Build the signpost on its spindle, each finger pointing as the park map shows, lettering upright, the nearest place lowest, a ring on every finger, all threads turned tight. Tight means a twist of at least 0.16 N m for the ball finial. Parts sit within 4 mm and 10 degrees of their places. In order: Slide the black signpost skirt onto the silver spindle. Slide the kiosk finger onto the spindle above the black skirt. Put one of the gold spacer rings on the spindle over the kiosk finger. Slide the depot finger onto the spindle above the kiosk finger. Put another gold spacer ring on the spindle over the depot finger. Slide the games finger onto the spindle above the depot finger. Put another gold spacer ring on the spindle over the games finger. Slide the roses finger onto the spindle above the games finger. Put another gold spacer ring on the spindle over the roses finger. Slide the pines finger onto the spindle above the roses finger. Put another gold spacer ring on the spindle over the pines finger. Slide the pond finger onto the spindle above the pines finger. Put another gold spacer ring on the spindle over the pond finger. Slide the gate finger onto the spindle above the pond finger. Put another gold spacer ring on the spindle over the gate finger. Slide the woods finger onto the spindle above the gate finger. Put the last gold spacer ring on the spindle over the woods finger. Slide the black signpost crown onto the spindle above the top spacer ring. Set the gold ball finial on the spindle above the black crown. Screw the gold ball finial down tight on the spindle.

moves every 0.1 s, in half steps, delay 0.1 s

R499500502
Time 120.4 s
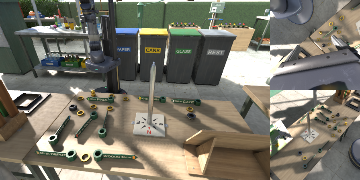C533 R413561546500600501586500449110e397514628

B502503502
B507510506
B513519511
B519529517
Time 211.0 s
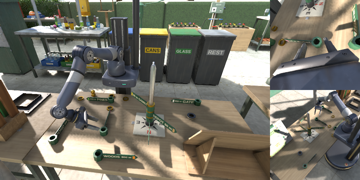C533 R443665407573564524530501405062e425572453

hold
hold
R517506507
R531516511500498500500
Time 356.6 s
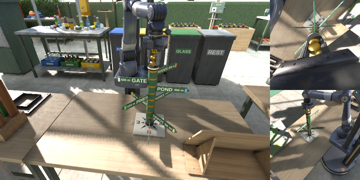C533 R523575428500600500567500426037e494507507

R498498503498612499500
R498498503498612499500
R498498503498610499500
R498498503498612499500
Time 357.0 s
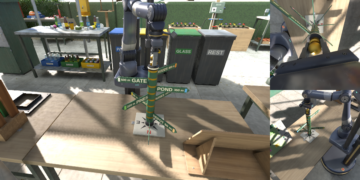C533 R523575428500600500489500401037e494507507

R498498503498610499500
R499498502498594499500
R499498502498572499500
R499498502500540500500
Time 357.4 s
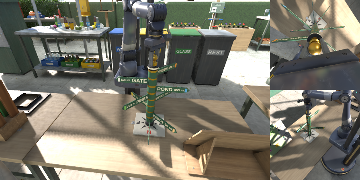C533 R523575428500600500425500434037e494507507

R499498502500514500500
hold
hold
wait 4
R499498502500500500510
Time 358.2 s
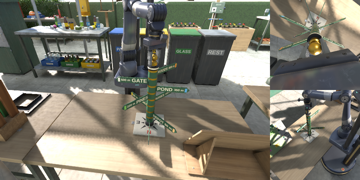C533 R523575428500600500418500443037e494507507

hold
hold
R499498502
R499498502500488500500
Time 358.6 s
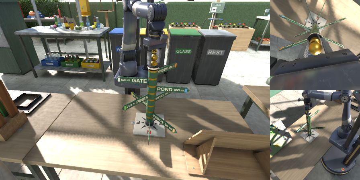C533 R523575428500600500418500443047e494507507

R499498502500464500500
R499500502498436499500
R499500502498410499500
R496498502500394500500
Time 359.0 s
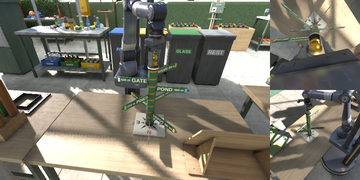C533 R523575429500600500451500413047e494507508

R497498501500390500500
R499500502500388500500
R499500502500388500500
R499498502500388500500
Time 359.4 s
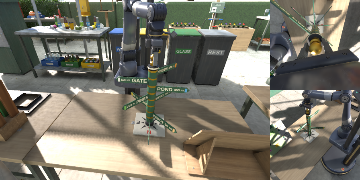C533 R523575429500600500532500405047e493507508

R497498501500390500500
R497500501500388500500
R499500502500388500500
R499498502500390500500
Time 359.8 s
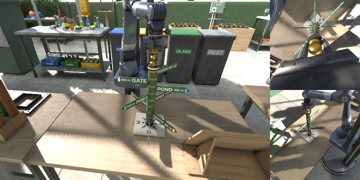C533 R523575428500600500592500460047e494507507

R499498502500388500500
R497500501500388500500
R497500501500388500500
R499498502500390500500
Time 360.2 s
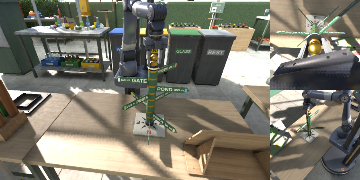C533 R523575428500600501591499542047e494507507

R499498502500388500500
R499498502500388500500
R497500501500390500500
R497500501500390500500
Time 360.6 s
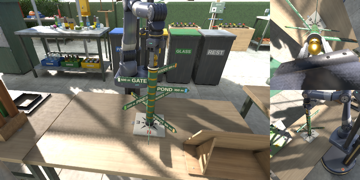C533 R523575428500600501529499596047e494507507

R496498502500388500500
R498498503500388500500
R499498502500390500500
R500500500500400500500
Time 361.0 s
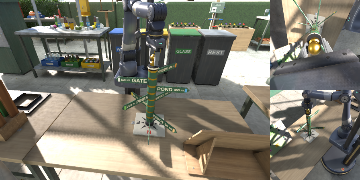C533 R523575429499600501448499586047e494507507

R499500502500416500500
R499498502500444500483
R497498501498474499500
hold
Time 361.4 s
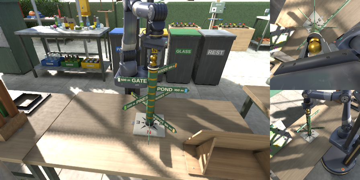C533 R523575428500600500417499555038e494507507

R497500501500500500500
R497500501500512500500
R497500501500536500492
R497500501500564500500
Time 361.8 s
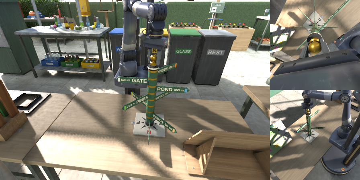C533 R523575428500600500424500565037e494507507

R496500502500590500500
R496500502500606500500
R496500502500614500500
R496500502500612500500
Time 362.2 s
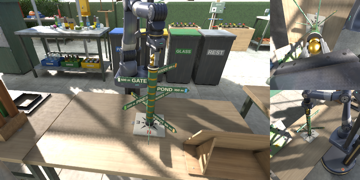C533 R524575428500600501489499599037e494507507

R496500502500610500500
R497500505500612500500
R497500505500612500500
R497500505500612500500
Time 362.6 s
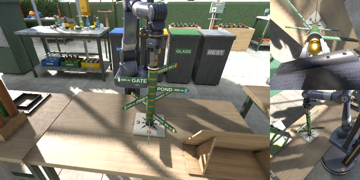C533 R523575428500600501566500575037e494507507

R497500505500614500500
R497500505500614500500
R498500506500612500500
R498500506500612500500
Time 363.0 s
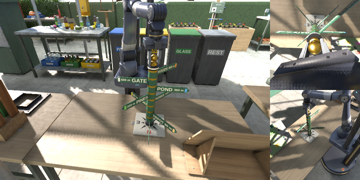C533 R523575428500600501600500500037e494507507

R498500506500612500500
R498500506500612500500
R501500506500612500500
R501500506500612500500
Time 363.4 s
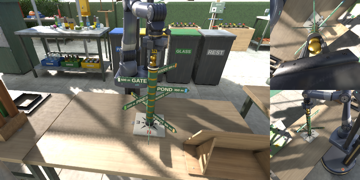C533 R523575428500600501566500425037e494507507

R501500506500610500500
R501500506500612500500
R502500504500612500500
R502500504500612500500
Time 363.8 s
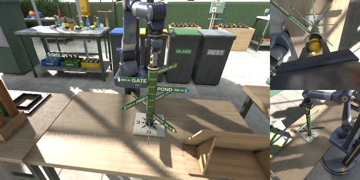C533 R523575428500600500489500401037e493507507

R501500503500612500500
R501500503500602500500
R501500503500582500500
R502500501500556500500
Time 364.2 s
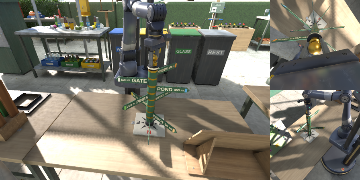C533 R523575428500600500425500434037e493507508

R502500501500526500500
hold
hold
R499500502500500500500
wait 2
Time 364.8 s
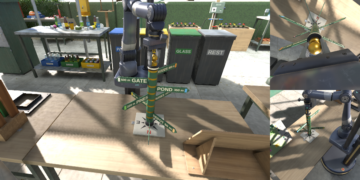C533 R523575428500600500417500444037e493507508

hold
R499500502500500500510
hold
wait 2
R497498501500498500500
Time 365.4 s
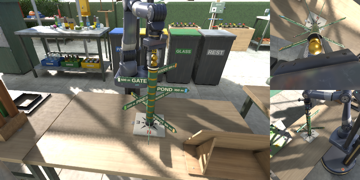C533 R523575429500600500417500444047e493507508

R500498500500480500500
R500498500500456500500
R499500502500426500500
R499500502500404500500
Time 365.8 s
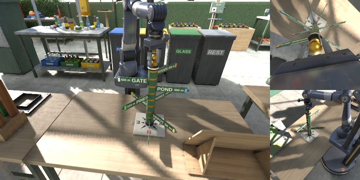C533 R523575428500600500432500426047e494507507

R499498502500392500500
R499498502500390500500
R497498501500388500500
R497500501500388500500
